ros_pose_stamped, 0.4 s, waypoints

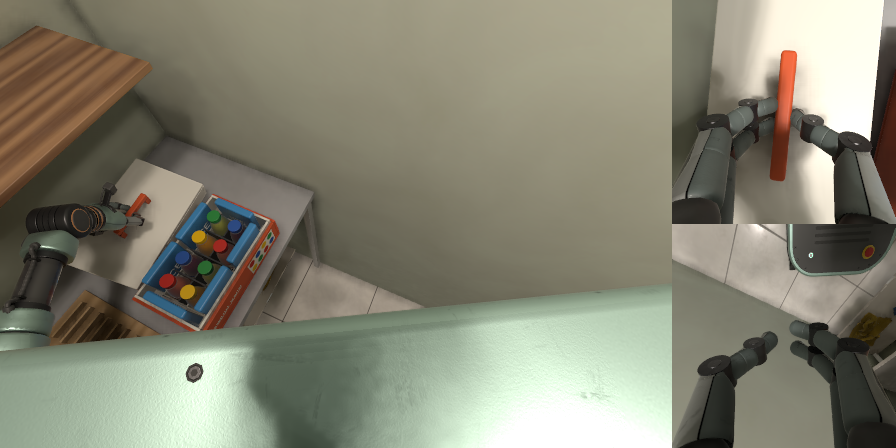R 184 -237 774, 15 0 -99, -1 100 0, 12, tips 0 -15 146, 12 14 147, -12 14 147. L 536 516 917, 55 9 -83, -33 -89 -31, 9, tips 0 13 143, 12 -14 145, -12 -14 145. Base. Camera 114 -4 1606, 44 -4 -90, -10 -100 0
right_pose: {position: {x: 0.1836, y: -0.2368, z: 0.7737}, orientation: {x: -0.003, y: 0.997, z: 0.001, w: 0.074}}
right_gripper: {position: 0.0116}
right_thumb: {thumb_x: 0.0000, thumb_y: -0.0151, thumb_z: 0.1456}
right_index: {index_x: 0.0115, index_y: 0.0137, index_z: 0.1467}
right_middle: {middle_x: -0.0115, middle_y: 0.0137, middle_z: 0.1467}
left_pose: {position: {x: 0.5365, y: 0.5163, z: 0.9169}, orientation: {x: -0.935, y: 0.208, z: -0.268, w: 0.107}}
left_gripper: {position: 0.0095}
left_thumb: {thumb_x: 0.0000, thumb_y: 0.0130, thumb_z: 0.1433}
left_index: {index_x: 0.0115, index_y: -0.0136, index_z: 0.1454}
left_middle: {middle_x: -0.0115, middle_y: -0.0136, middle_z: 0.1453}
base: {forward: 0.0000, left: 0.0000, turn_left: 0.000}

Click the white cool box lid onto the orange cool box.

right_pose: {position: {x: 0.1835, y: -0.2366, z: 0.7737}, orientation: {x: -0.003, y: 0.997, z: 0.001, w: 0.075}}
right_gripper: {position: 0.0117}
right_thumb: {thumb_x: 0.0000, thumb_y: -0.0147, thumb_z: 0.1458}
right_index: {index_x: 0.0115, index_y: 0.0141, index_z: 0.1470}
right_middle: {middle_x: -0.0115, middle_y: 0.0141, middle_z: 0.1470}
left_pose: {position: {x: 0.5009, y: 0.4499, z: 1.0473}, orientation: {x: -0.901, y: 0.271, z: -0.287, w: 0.181}}
left_gripper: {position: 0.0000}
left_thumb: {thumb_x: 0.0000, thumb_y: -0.0146, thumb_z: 0.1275}
left_index: {index_x: 0.0115, index_y: 0.0095, index_z: 0.1343}
left_middle: {middle_x: -0.0115, middle_y: 0.0094, middle_z: 0.1343}
base: {forward: 0.0002, left: 0.0000, turn_left: 0.000}
